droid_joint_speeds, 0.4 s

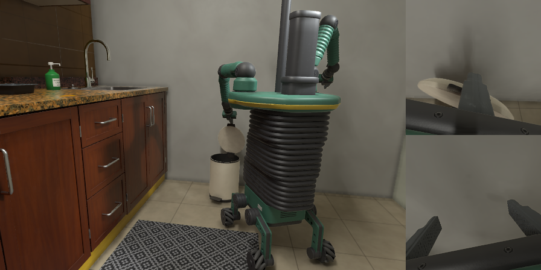R joints 83 17 21 131 108 37 34, 428 -546 937, 83 -22 -51, -26 -97 0, 110. L joints 5 82 21 69 131 13 9, 729 13 625, 62 -41 -67, -55 -83 0, 0. Torso joints 523. Base. Camera -1279 756 992, 95 -23 -22, -24 -97 1

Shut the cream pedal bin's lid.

[0.00, 0.00, 0.00, 0.00, 0.00, -0.01, 0.00, 0.00, 0.08, -0.13, -0.29, 0.53, 0.21, 0.49, -0.19, 1.00, 0.000, 0.000, 0.000, 0.000]
